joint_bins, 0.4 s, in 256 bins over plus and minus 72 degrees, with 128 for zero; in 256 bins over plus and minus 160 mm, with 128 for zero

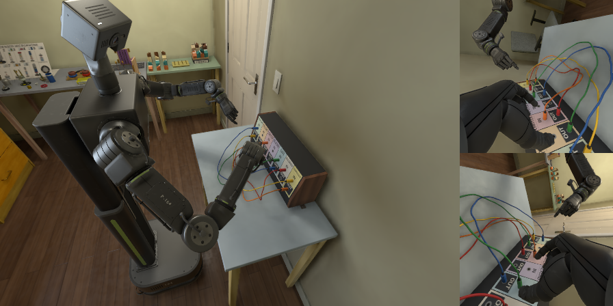R joints 39 44 -39 110 71 -59 -64, 538 -121 234, 58 7 -81, -9 100 3, 33, tips 13 8 104, 13 71 106, 6 37 62, -9 34 55, -18 33 50. L joints 32 52 -32 110 82 -58 -76, 530 184 235, 60 -9 -79, 12 99 -2, 33, tips 13 -8 104, 13 -70 105, 6 -36 63, -8 -33 56, -18 -33 50. Torso joints 812. Base. Camera 238 -688 851, 21 70 -68, 96 -28 1

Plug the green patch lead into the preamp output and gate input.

done
